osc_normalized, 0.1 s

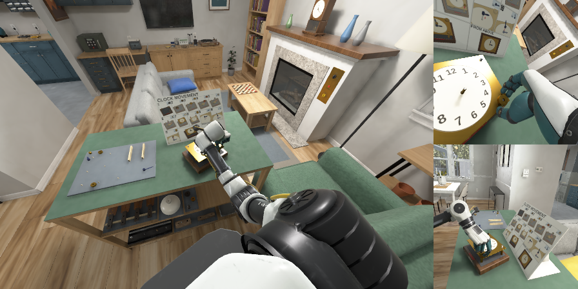R 514 -394 100, -1 0 -100, 56 -83 -1, 29, tips 15 25 125, 24 69 125, 6 68 125, -10 41 60, -22 40 54. Base. Head -35 46. Camera 57 -50 698, 57 -40 -72, -58 -81 0

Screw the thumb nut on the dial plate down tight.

[0.000, -0.002, -0.002, -0.009, -0.008, 0.324, 0.39, 0.000, 0.000, 0.000, 0.000, 0.000, 0.000, 0.000, 0.000, 0.000, 0.000, 0.000, 0.000, 0.000, 0.000, 0.000, 0.000, 0.000, 0.000, 0.000, 0.000]
